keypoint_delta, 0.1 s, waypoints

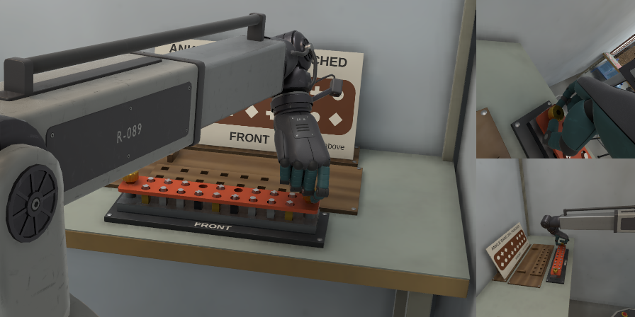R 126 557 1104, 0 100 1, 25 0 -97, 5, tips 17 30 104, 18 66 105, 7 33 70, -8 28 64, -17 31 56. Base. Camera 604, 1 41 91, 100 -3 0

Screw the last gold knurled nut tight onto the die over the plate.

R500500501497500502505500495t500499500i500500499m500500500r500500501l501500501 B500500500
